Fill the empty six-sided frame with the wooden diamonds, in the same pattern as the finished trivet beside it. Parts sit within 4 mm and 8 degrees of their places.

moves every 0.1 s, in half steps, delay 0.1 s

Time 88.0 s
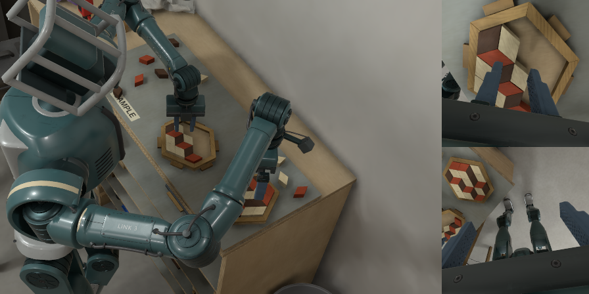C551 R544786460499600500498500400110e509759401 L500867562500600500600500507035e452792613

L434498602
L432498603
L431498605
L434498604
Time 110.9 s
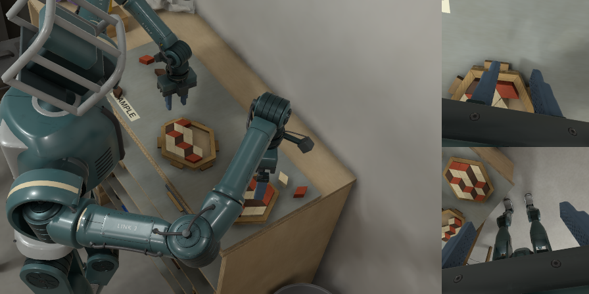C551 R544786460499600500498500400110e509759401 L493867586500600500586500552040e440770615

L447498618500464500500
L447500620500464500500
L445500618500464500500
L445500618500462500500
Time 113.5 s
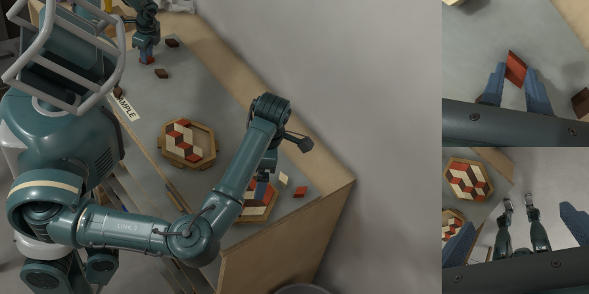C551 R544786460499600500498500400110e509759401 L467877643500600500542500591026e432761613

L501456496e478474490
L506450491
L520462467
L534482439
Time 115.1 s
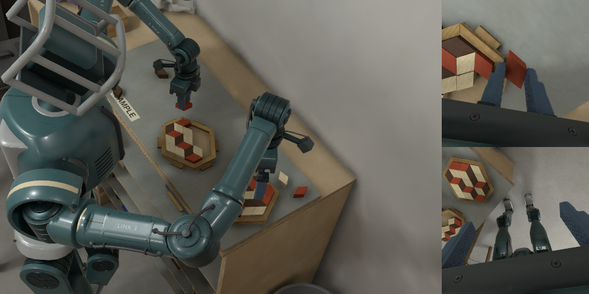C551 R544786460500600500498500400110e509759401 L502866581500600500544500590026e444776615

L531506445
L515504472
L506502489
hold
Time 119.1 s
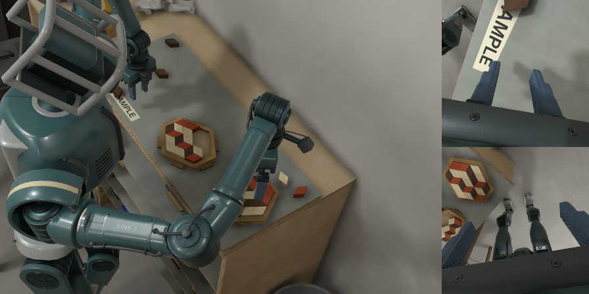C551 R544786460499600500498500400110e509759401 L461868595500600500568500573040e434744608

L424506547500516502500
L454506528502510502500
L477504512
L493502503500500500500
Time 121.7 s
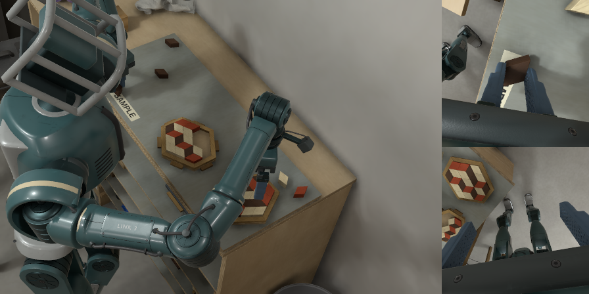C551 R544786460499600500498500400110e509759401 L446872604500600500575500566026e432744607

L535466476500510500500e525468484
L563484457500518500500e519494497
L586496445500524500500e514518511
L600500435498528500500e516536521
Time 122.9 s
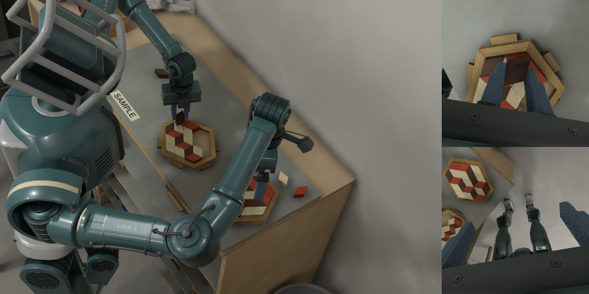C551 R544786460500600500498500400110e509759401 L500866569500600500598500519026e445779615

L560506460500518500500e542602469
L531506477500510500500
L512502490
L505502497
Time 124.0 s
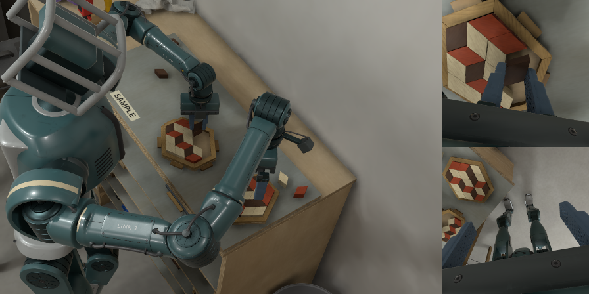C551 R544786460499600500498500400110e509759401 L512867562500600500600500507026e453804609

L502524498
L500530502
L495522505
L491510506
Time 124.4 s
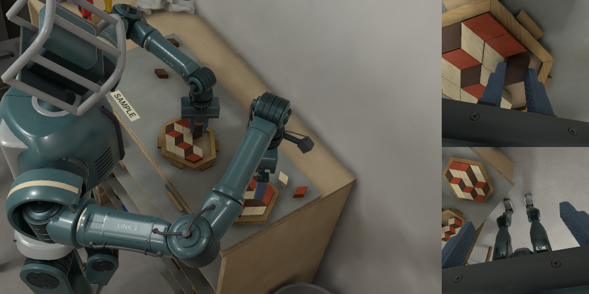C551 R544786460499600500498500400110e509759401 L512872562500600500600500507026e454806609

L493502505
hold
hold
hold
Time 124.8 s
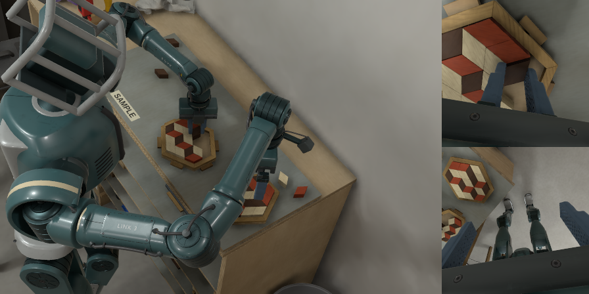C551 R544786460499600500498500400110e509759401 L511873562500600500600500507026e452805609

hold
L498500502
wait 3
L498500500500500502514
L498500500500500502508
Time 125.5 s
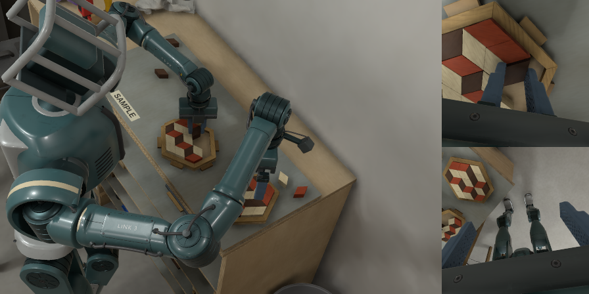C551 R544786460499600500498500400110e509759401 L511873563501600500600499507026e452805609

hold
hold
L500496500
L500490500
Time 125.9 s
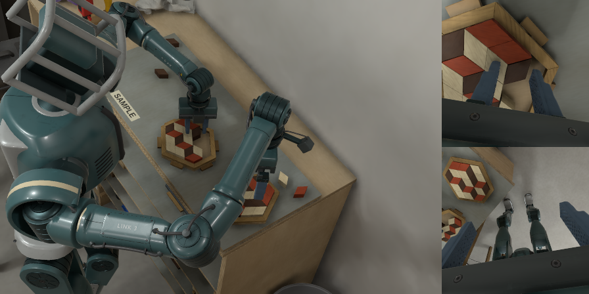C551 R544786460499600500498500400110e509759401 L510873563500600500600500507040e452805609

L500482502
L499476504
L490478521500496500500
L479486549500488500500
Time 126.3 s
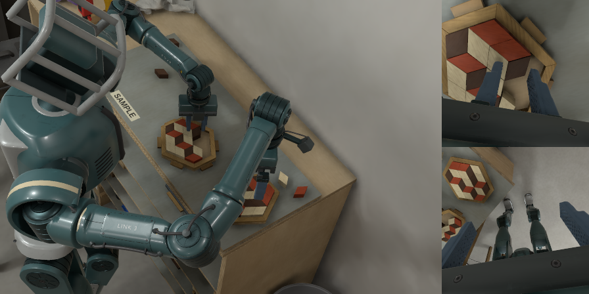C551 R544786460499600500498500400110e509759401 L510869563500600500600500507034e452803610

L466492575500482500504
L458496592500480500500
L455498599500478498505
L452498605500476498500
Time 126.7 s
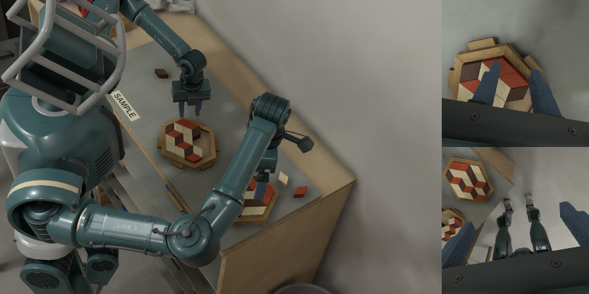C551 R544786460499600500498500400110e509759401 L503868578499600500598501519038e446782615

L452496605500476500500
L454498603500476500500
L454500605500476500500
L452502605500476500500
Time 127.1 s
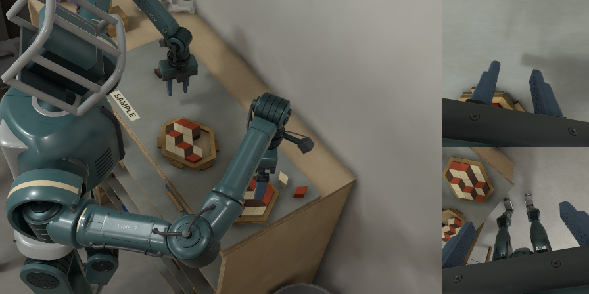C551 R544786460499600500498500400110e509759401 L493867601500600500593500537040e443756612

L453502601500478500500
L457506590500480500500
L466506571502484500500
L482506541502490500500
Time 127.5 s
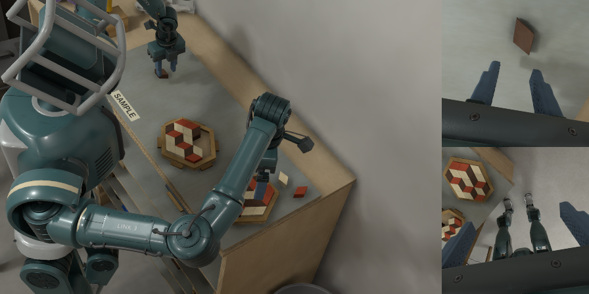C551 R544786460499600500498500400110e509759401 L483868622500600500586500552040e440752611

L492504519
L497502506500498500500
hold
hold
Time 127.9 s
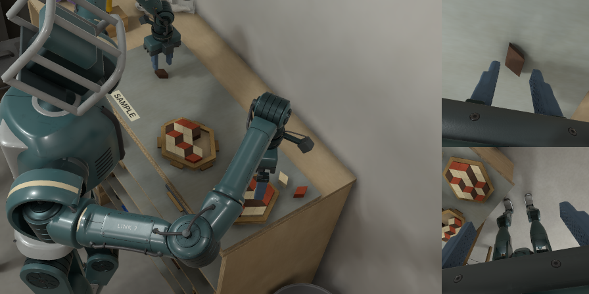C551 R544786460499600500498500400110e509759401 L480869628500600500583500556040e439753611

hold
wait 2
L498518502500502500500
L498534502500504500500
L498536500
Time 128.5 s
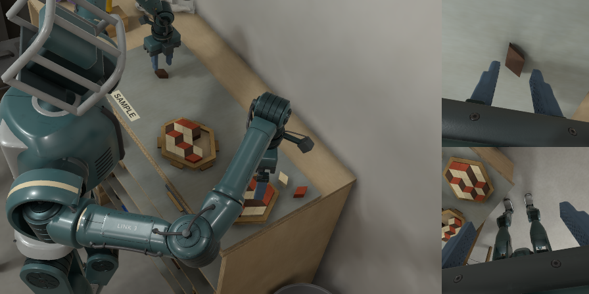C551 R544786460499600500498500400110e509759401 L480870628500600500583500556040e439754612

L500526500
L500514500
L500506500500500500481
hold
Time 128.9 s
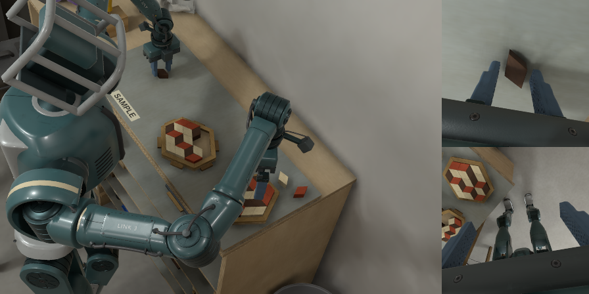C551 R544786460499600500498500400110e509759401 L480877628500600500584500554040e441758613

hold
hold
hold
hold
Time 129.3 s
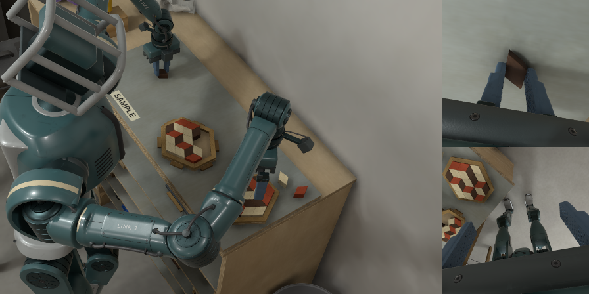C551 R544786460499600500498500400110e509759401 L480877628500600500584500554026e441759613

L500496500500500500495
L500484500
L500470500
L501458496500502500500
L504452489500506500500
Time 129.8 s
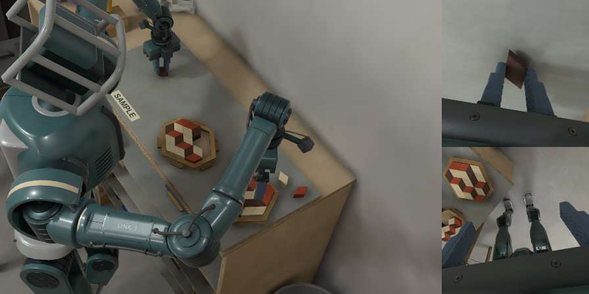C551 R544786460499600500498500400110e509759401 L480873628500600500584500554026e440756612

L520464461500524500500
L534482429500544500500
L543496402500558502500
L549500389500566502500
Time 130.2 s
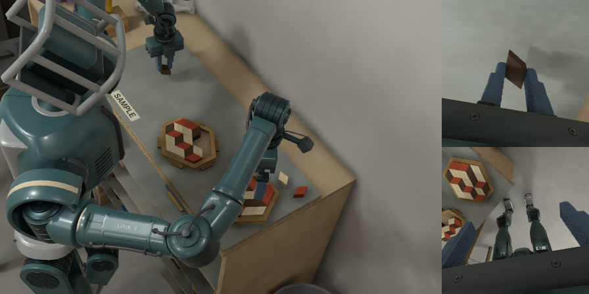C551 R544786460499600500498500400110e509759401 L484866620500600500592500539026e440750610

L552502384500572502500e514544515
L552502386500572500500
L552502384498570500500
L552504384498570502500
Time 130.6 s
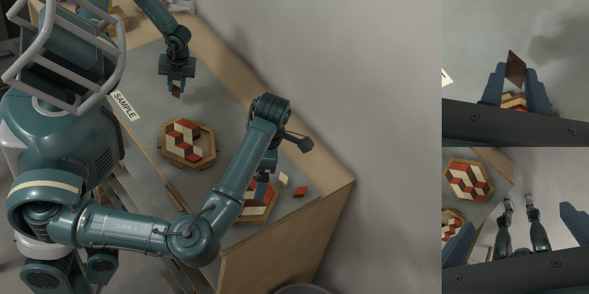C551 R544786460499600500498500400110e509759401 L495866595500600501599500487026e443758613

L552504386500570502500
L550506387500568500500e528690483
L548506395500564500500e545664464
L542506408500556502500
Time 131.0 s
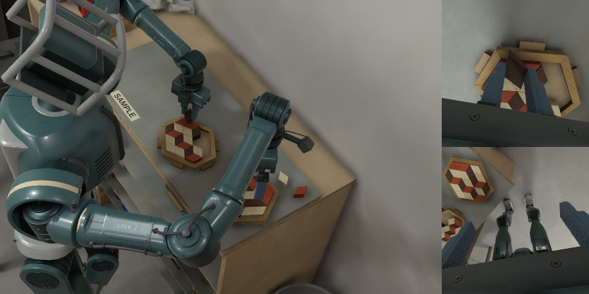C551 R544786460500600500498500400110e509759401 L506866570500600500579500439026e447792614

L526506438500538502500
L513506466500520500500
L505504487
L501502496498502500500
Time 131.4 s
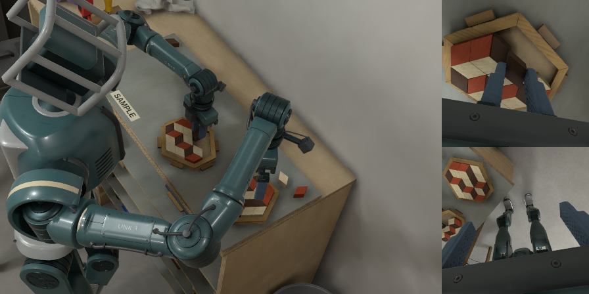C551 R544786460499600500498500400110e509759401 L513867556500600500557501418026e457810606

hold
L500500500
hold
hold
hold
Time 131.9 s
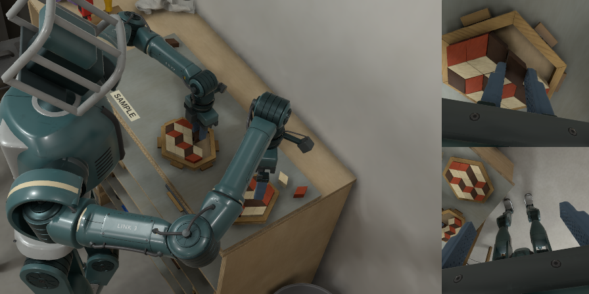C551 R544786460499600500498500400110e509759401 L513867555500600500556500417026e457810606

L504504501502500500500
L506510503
L504522503
L500532500
L496522499
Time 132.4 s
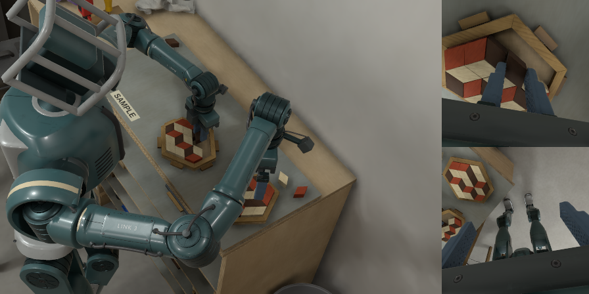C551 R544786460499600500498500400110e509759401 L514870556500600501556501417026e457812605

L490508498
L488502498
L491502496
L494500499
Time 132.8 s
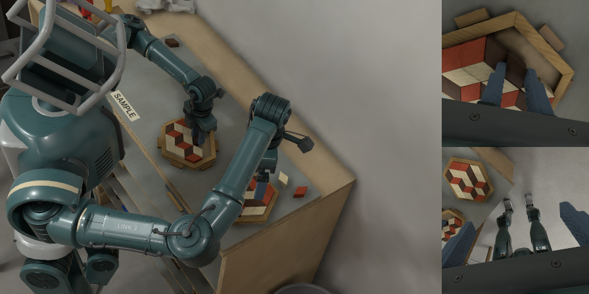C551 R544786460499600500498500400110e509759401 L512873555500600500556500417026e456812605

hold
hold
L498500500500500500514
L500500500500500500508
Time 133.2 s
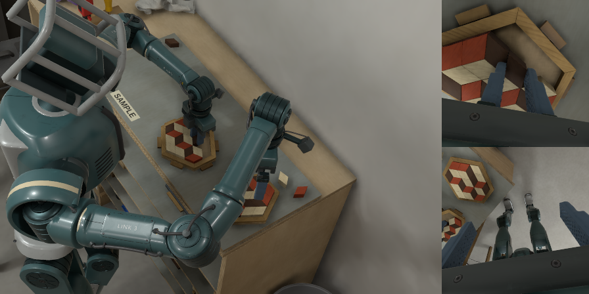C551 R544786460499600500498500400110e509759401 L511873555500600500556500417026e456812606

hold
hold
hold
hold
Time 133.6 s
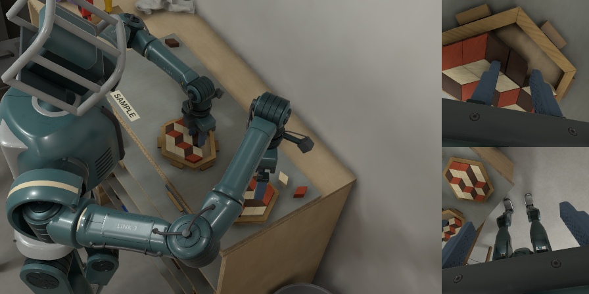C551 R544786460499600500498500400110e509759401 L511873555500600500556500417040e456812606

hold
hold
L500496500
L500476500
L500452500
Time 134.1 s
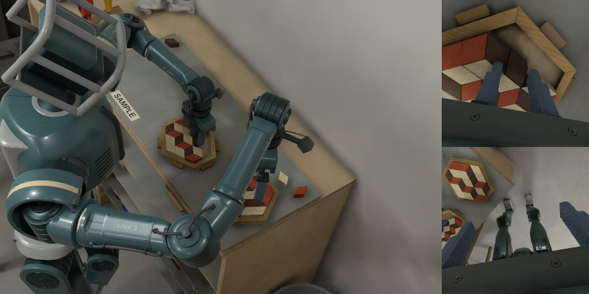C551 R544786460499600500498500400110e509759401 L511873555500600500556500417034e456812606

L500430498
L500420498
L498442500
L498470500
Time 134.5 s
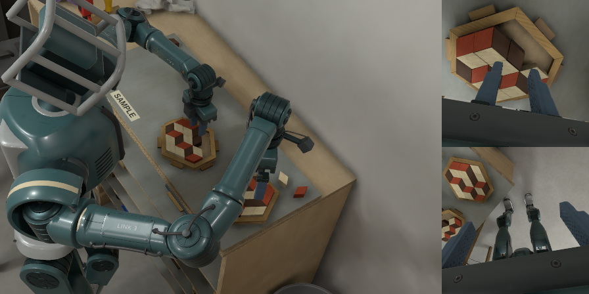C551 R544786460499600500498500400110e509759401 L511859555500600500556500417034e457807607

L500490500
hold
hold
hold
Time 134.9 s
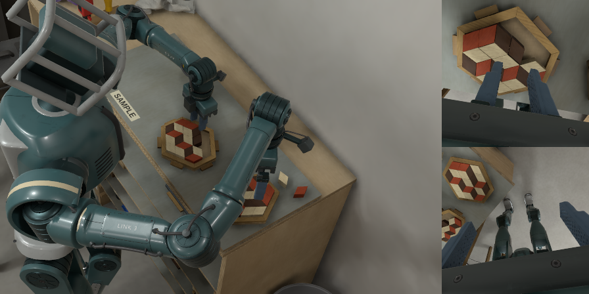C551 R544786460499600500498500400110e509759401 L511855555500600500556500417034e458806608

B500500496
B500500482
B500500464
B500500449
B500501442
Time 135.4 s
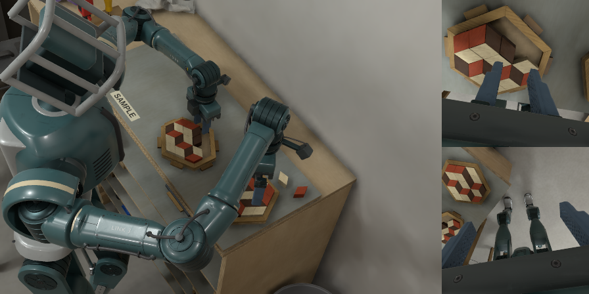C551 R543786454499600500492500400110e504759396 L515855550500600500552500414034e465806606

B500501443
B500500453
L500500500 B500500467
hold
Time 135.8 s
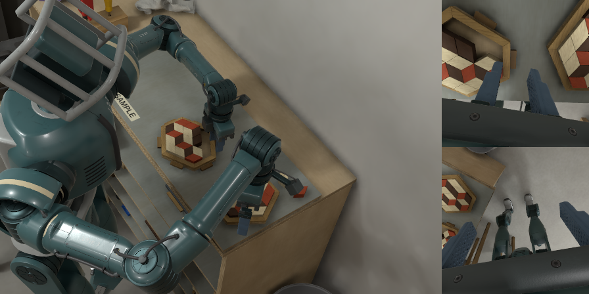C551 R537786435500600500476500403110e489759385 L525855535500600501537501407034e485806598

hold
hold
hold
hold
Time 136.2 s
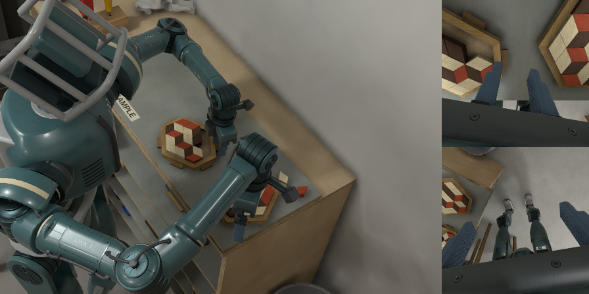C551 R536786432500600500474500403110e487759383 L527855533500600500535500406034e487806596

L513500494500494500500
L532500490500488500503
L565500482500478500500
L590500474500468500505
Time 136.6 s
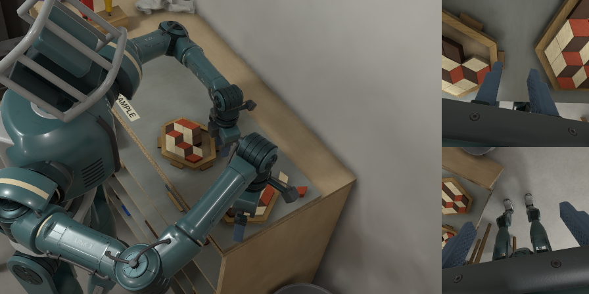C551 R536786432500600500474500404110e487759383 L530855531500600500539500408034e489808594

L606500469498462500500e565522435
L610500468498460500500e566510433
L610500468500460498500
L610502468500460498500
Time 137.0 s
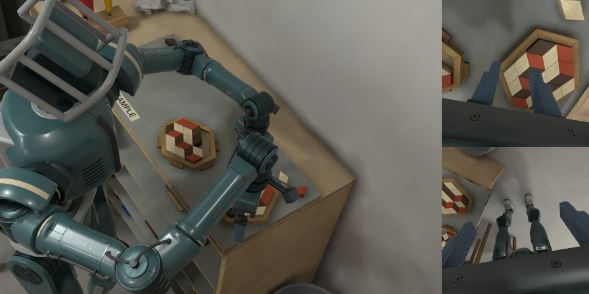C551 R536786432500600500474500404110e487759383 L551855525499600500562500421039e502814581

L610512468500460498500
L608524467500460498500
L601538470500464498500
L588546474498468498500
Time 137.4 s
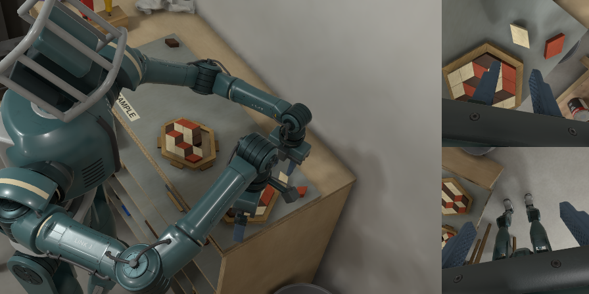C551 R536786432500600500474500404110e487759383 L575858518499600500582501443039e515813562

L560544483498478498500
L532532492501488496500
L514518499
hold
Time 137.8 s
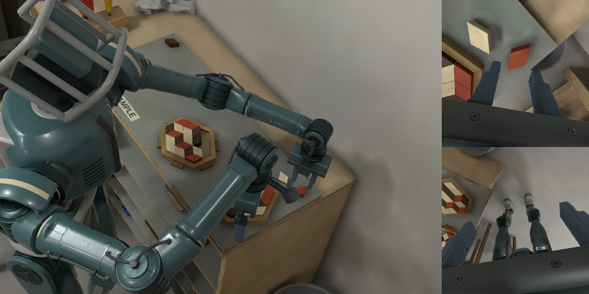C551 R536786432500600500474500404110e487759383 L588866514499600500590501457039e521811548

hold
L500502500500500500500
hold
hold
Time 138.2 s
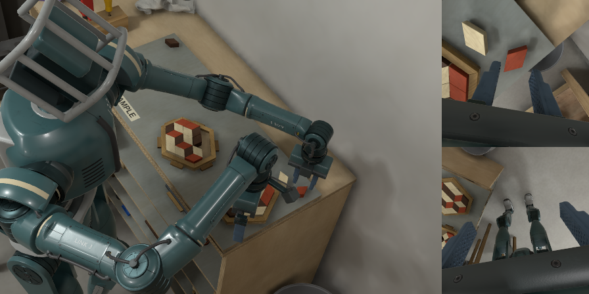C551 R536786432500600500474500404110e487759383 L589867514500600500591500458039e521811547

hold
hold
L500522502500498500500
L499544504
L500544502
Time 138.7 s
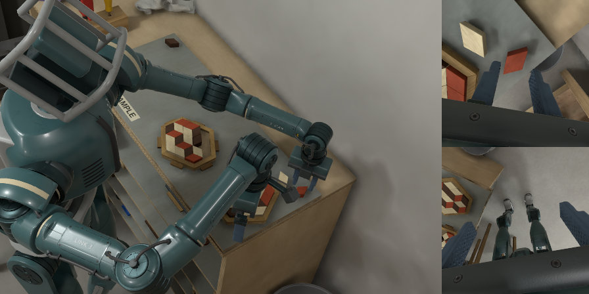C551 R536786432500600500474500404110e487759383 L589870514500600500591500459039e521811547

L500528500
L500514500
L500508500500500500482
L500502500
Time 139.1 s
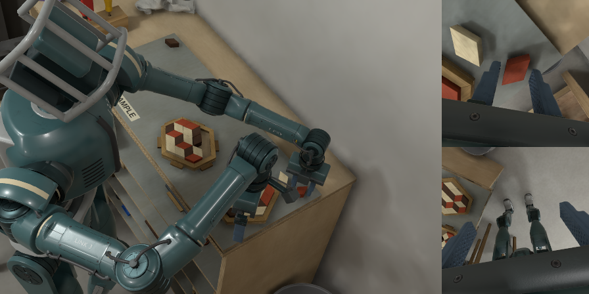C551 R536786432500600500474500404110e487759383 L589875514500600500591500459039e521813545

hold
hold
L500498500
L500486500
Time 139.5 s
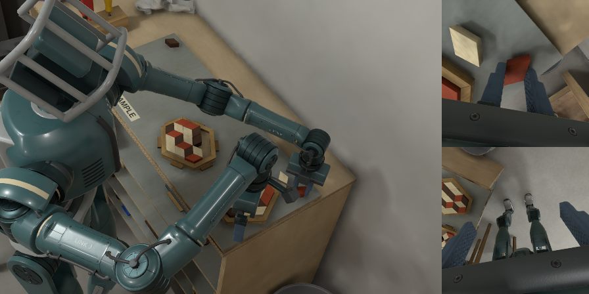C551 R536786432500600500474500404110e487759383 L589875514500600500591500458026e521813545

L500472500
L498460502
L491456504500502500500e496498520
L462466519500508500500e478516551
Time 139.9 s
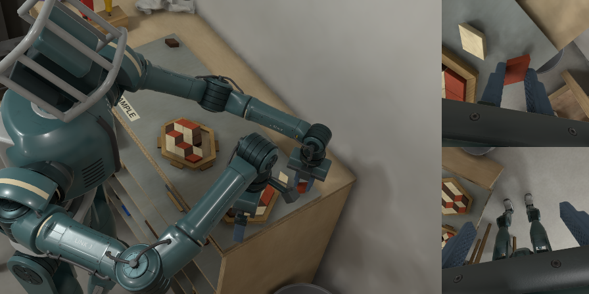C551 R536786432500600500474500404110e487759383 L588869514500600500591500458026e521812547

L430482536500514500500
L405494549500520500500
L390498555500524502500
L384500555500526502500
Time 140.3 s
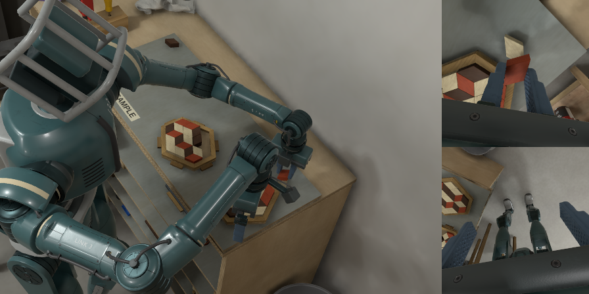C551 R536786432499600500474500404110e487759383 L572865522501600500585499448026e513816563

L384502555502526502500e422492599
L383502557502526502500
L384500555500526502500
L384502555500526502500
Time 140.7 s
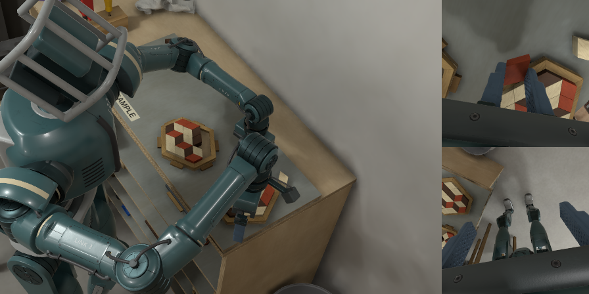C551 R536786432499600500474500404110e487759383 L547865535501600500574499433026e496814586

L384504555502526502500
L393506551500524502500
L406506543500520502500
L438504529500514502500
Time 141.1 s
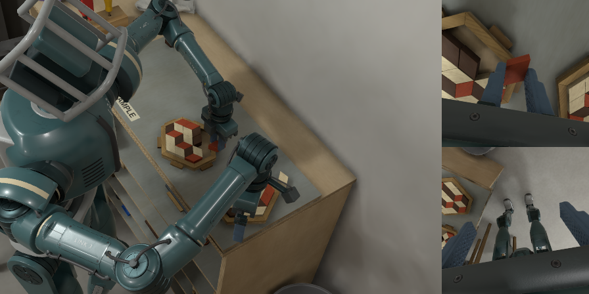C551 R536786432500600500474500404110e487759383 L523866546501600500561499421026e481795603

L468504516500508502500
L488504508
L495502503
hold
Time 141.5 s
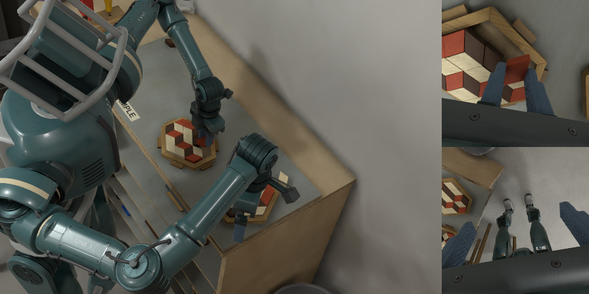C551 R536786432500600500474500404110e487759383 L517867549500600500557500418026e477782606

hold
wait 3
L500506502
L498512502500502500500
L498518502
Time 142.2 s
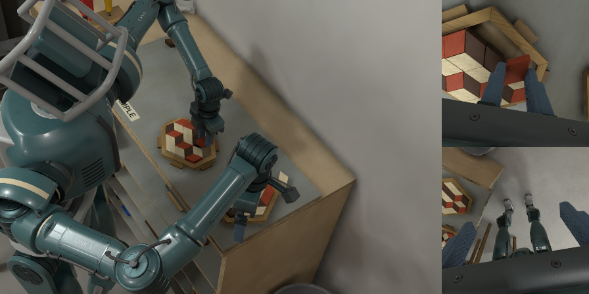C551 R536786432500600500474500404110e487759383 L517868550500600500557500417026e477782607

L498518502
L492512500
L486506499
L490504498
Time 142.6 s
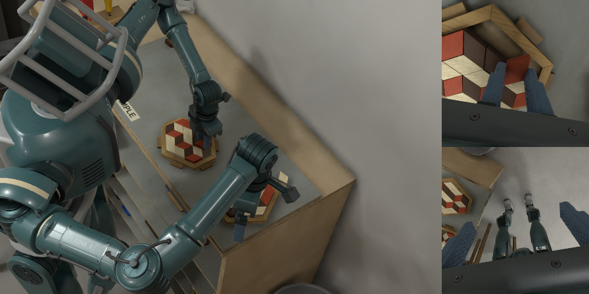C551 R536786432500600500474500404110e487759383 L515871550500600500556500417026e477783606

L496508499
L498510500
L500510500
hold
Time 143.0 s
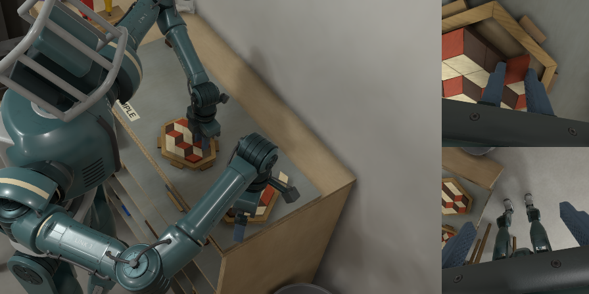C551 R536786432500600500474500404110e487759383 L514872550500600500556500417026e477784606

hold
hold
L500502500500500500515
L500502500500500500508
